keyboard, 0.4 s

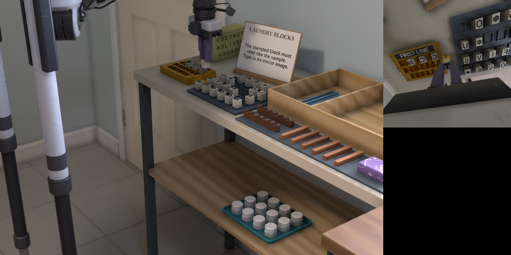R 32 607 1866, 1 100 -1, 57 -1 -82, 15. Base. Camera 690, -1 41 91, 100 2 0

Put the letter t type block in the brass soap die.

> a49 f3 w87 x15
